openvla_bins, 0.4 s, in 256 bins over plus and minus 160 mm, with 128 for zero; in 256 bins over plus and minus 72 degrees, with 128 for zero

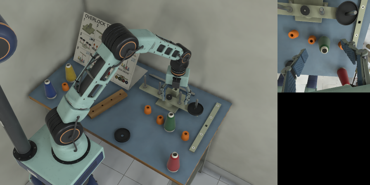R 169 29 1474, 1 66 76, 97 17 -16, 92. Base. Camera 2083, -1 -66 -75

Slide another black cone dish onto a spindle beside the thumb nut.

54 168 137 128 128 128 170 128 128 128
